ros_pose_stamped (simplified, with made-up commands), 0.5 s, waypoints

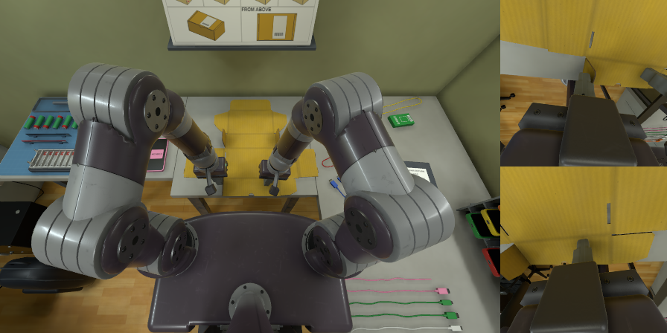R 306 -61 815, 0 18 -98, 1 -98 -18, 0. L 293 109 855, 0 -13 -99, 1 -99 13, 0. Base. Head 0 63. Camera 2 1 1532, 45 0 -89, 0 -100 0
right_pose: {position: {x: 0.3062, y: -0.0610, z: 0.8150}, orientation: {x: -0.996, y: -0.004, z: -0.003, w: 0.091}}
right_gripper: {position: 0.0000}
left_pose: {position: {x: 0.2933, y: 0.1089, z: 0.8552}, orientation: {x: 0.998, y: 0.005, z: 0.001, w: 0.063}}
left_gripper: {position: 0.0000}
base: {forward: 0.0000, left: 0.0000, turn_left: 0.000}
head: {pan: 0.002, tilt: 1.100}

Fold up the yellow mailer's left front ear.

right_pose: {position: {x: 0.3065, y: -0.0615, z: 0.8096}, orientation: {x: -0.996, y: -0.004, z: -0.002, w: 0.091}}
left_pose: {position: {x: 0.2945, y: 0.0730, z: 0.8175}, orientation: {x: 0.998, y: 0.004, z: 0.001, w: 0.067}}
base: {forward: 0.0000, left: 0.0001, turn_left: 0.000}
head: {pan: 0.004, tilt: 1.098}
